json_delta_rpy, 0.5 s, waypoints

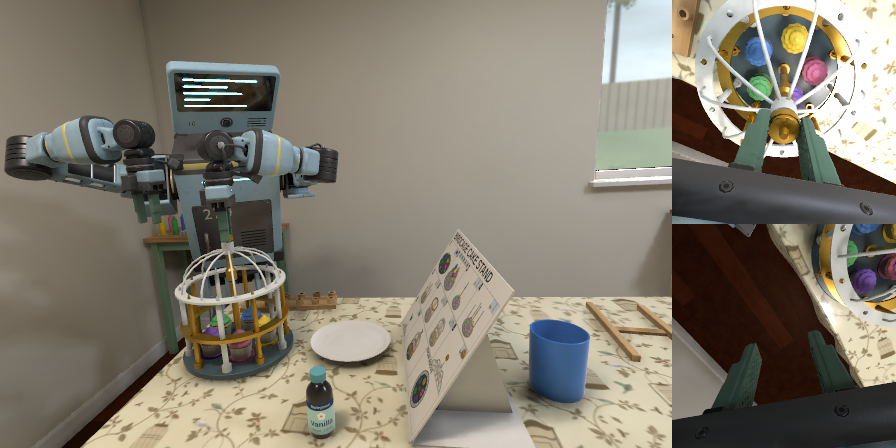R 396 -201 342, -1 0 -100, 69 72 0, 46. L 514 -15 299, 0 0 -100, 99 -14 0, 27. Base. Camera 1389 21 470, -95 26 -19, 27 96 -6

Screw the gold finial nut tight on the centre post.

{"right": {"position": {"x": 0.6, "y": 0.1, "z": 0.9}}, "left": {"position": {"x": -0.1, "y": -0.2, "z": 0.4}, "rotation": {"roll": -0.1, "pitch": 0.1, "yaw": -60.1}, "grip": 0.20}, "base": {"forward": -0.1, "left": 0.9, "turn_left": 0.0}}
